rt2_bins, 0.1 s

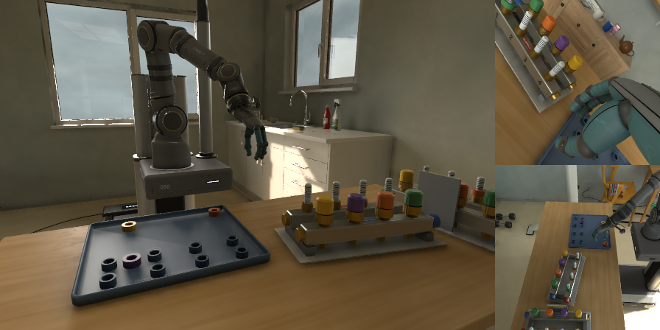R 426 148 179, -1 0 -100, 100 10 -1, 36, tips 13 15 104, 20 64 105, 5 64 106. Base. Camera 1085 -155 307, -90 39 -21, 40 92 0

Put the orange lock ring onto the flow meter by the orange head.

0 120 115 118 127 127 103 138 128 128 128 128 128 128 128 128 128 128 128 128
